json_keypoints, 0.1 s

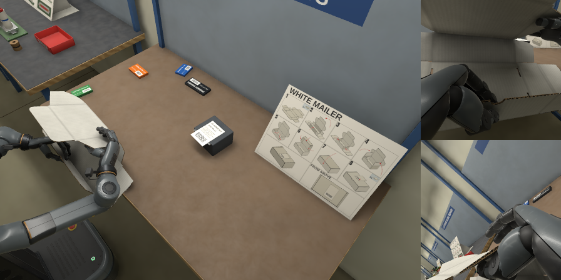R 422 -118 1021, -12 99 3, 99 11 13, 43, tips 15 17 124, 26 75 125, 6 76 124, -15 79 121. L 310 6 873, 16 -69 -70, -98 -4 -19, 0, tips 15 -36 122, 24 -48 123, 6 -51 122, -14 -58 119. Base. Camera 285 -877 1811, 42 46 -78, 74 -68 0
{"right": {"points": [435.9, -237.5, 1018.1, 390.9, -121.9, 1017.4, 452.6, -114.8, 1025.4], "thumb": [15.5, 16.5, 124.0], "index": [26.1, 75.3, 124.7], "middle": [5.6, 76.0, 124.4], "ring": [-15.5, 79.4, 120.8]}, "left": {"points": [289.9, 88.7, 957.0, 299.8, 5.1, 870.8, 319.4, 5.9, 874.7], "thumb": [15.4, -35.9, 121.9], "index": [23.6, -48.2, 122.6], "middle": [5.6, -51.1, 121.8], "ring": [-13.6, -57.7, 119.0]}, "base": [0.0, 0.0, 0.000]}

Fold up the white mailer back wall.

{"right": {"points": [421.8, -235.9, 1012.7, 376.5, -120.7, 1012.9, 436.9, -113.2, 1019.8], "thumb": [18.5, 18.5, 124.0], "index": [26.2, 75.5, 124.7], "middle": [5.6, 75.4, 124.1], "ring": [-14.5, 71.4, 120.8]}, "left": {"points": [292.4, 87.4, 959.8, 303.1, 3.5, 874.2, 322.7, 4.3, 878.2], "thumb": [19.5, -64.7, 108.1], "index": [22.6, -31.2, 112.9], "middle": [5.6, -42.5, 116.2], "ring": [-13.7, -57.6, 119.0]}, "base": [0.0, 0.0, 0.001]}
